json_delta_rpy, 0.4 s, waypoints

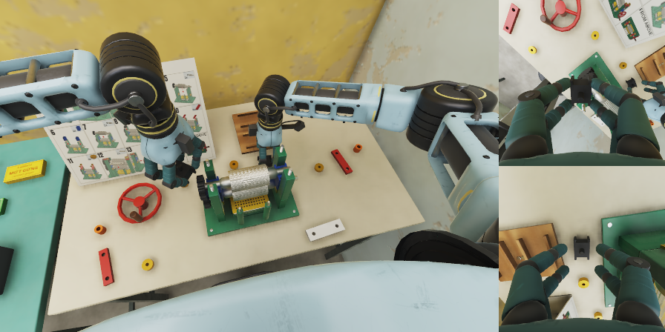R 480 -155 65, 0 0 -100, -99 14 0, 39, tips 19 -28 131, 19 28 131, -19 28 131, -19 -28 131. L 369 61 249, 0 0 -100, 77 -64 0, 25, tips 18 19 131, 19 -22 131, -19 -22 131, -19 20 130. Base. Camera 119 -16 651, 48 -12 -87, -23 -97 0

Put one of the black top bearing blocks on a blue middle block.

{"right": {"position": {"x": -0.1, "y": -0.2, "z": 0.1}, "thumb": {"thumb_x": 0.0, "thumb_y": -0.2, "thumb_z": 0.0}, "index": {"index_x": 0.0, "index_y": 0.1, "index_z": 0.2}, "middle": {"middle_x": 0.0, "middle_y": 0.6, "middle_z": 0.0}, "ring": {"ring_x": 0.0, "ring_y": -0.4, "ring_z": 0.1}}, "left": {"position": {"x": -4.2, "y": -43.8, "z": 19.0}, "rotation": {"roll": -0.1, "pitch": 0.1, "yaw": -43.8}, "grip": 0.09, "thumb": {"thumb_x": 0.0, "thumb_y": -7.0, "thumb_z": -2.3}, "index": {"index_x": 0.0, "index_y": 13.0, "index_z": -3.6}, "middle": {"middle_x": 0.0, "middle_y": 12.0, "middle_z": -3.6}, "ring": {"ring_x": 0.0, "ring_y": -11.3, "ring_z": -3.5}}, "base": {"forward": 0.0, "left": 0.1, "turn_left": 0.0}}
